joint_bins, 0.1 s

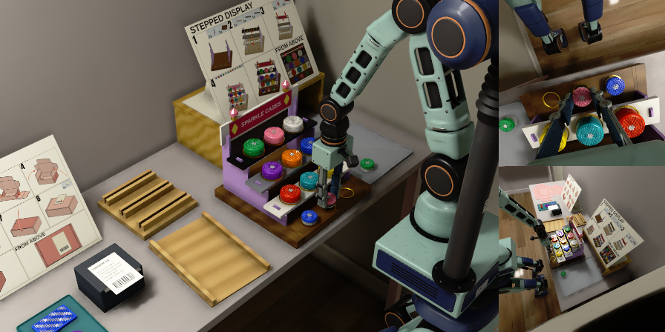R joints 5 18 7 137 -6 25 7, 351 8 69, 0 0 -100, -1 100 0, 39. Torso joints 346. Base. Camera -464 1112 1206, 56 -56 -61, -71 -70 -1

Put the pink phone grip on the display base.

127 130 127 128 127 125 129 67 128 128 128 128
